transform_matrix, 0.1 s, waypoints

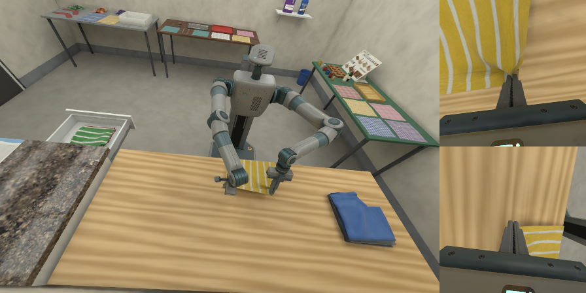R 745 -129 877, -27 -13 -95, -96 4 27, 2. L 743 148 880, 31 -1 -95, 2 100 0, 3. Base. Camera 1170 -218 1752, -63 3 -77, -8 99 11
right matrix: -0.003 -0.962 -0.274 0.745 -0.991 0.040 -0.127 -0.129 0.133 0.271 -0.953 0.877; gripper: 0.002
left matrix: -0.951 0.015 0.310 0.743 0.014 1.000 -0.006 0.148 -0.310 -0.001 -0.951 0.880; gripper: 0.003
base: 0.000 0.000 0.000

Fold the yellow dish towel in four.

right matrix: -0.002 -0.962 -0.272 0.746 -0.991 0.037 -0.127 -0.129 0.132 0.269 -0.954 0.877; gripper: 0.003
left matrix: -0.947 0.017 0.320 0.743 0.015 1.000 -0.010 0.148 -0.320 -0.004 -0.947 0.881; gripper: 0.000
base: 0.043 0.000 0.001
